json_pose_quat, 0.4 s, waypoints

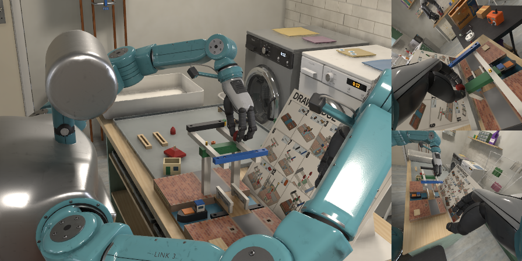R 507 -275 292, -27 27 -93, 71 71 0, 32, tips 15 23 124, 21 70 125, 4 70 125. L 557 144 186, 0 0 -100, -17 99 0, 20, tips 14 -29 124, 21 -62 125, 3 -65 125. Base. Camera 45 -857 673, 34 85 -39, 93 -37 1
{"right": {"position": [0.507, -0.275, 0.292], "rotation": [0.177, -0.375, -0.907, -0.075], "gripper": 0.032, "thumb": [0.015, 0.023, 0.124], "index": [0.021, 0.070, 0.125], "middle": [0.004, 0.070, 0.125]}, "left": {"position": [0.557, 0.144, 0.186], "rotation": [0.001, 0.086, -0.996, 0.001], "gripper": 0.020, "thumb": [0.014, -0.029, 0.124], "index": [0.021, -0.062, 0.125], "middle": [0.003, -0.065, 0.125]}, "base": [0.000, 0.000, 0.000]}

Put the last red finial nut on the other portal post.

{"right": {"thumb": [0.015, 0.024, 0.124]}, "left": {"position": [0.557, 0.144, 0.192], "gripper": 0.029, "thumb": [0.015, -0.025, 0.124], "index": [0.021, -0.069, 0.125], "middle": [0.004, -0.069, 0.125]}}
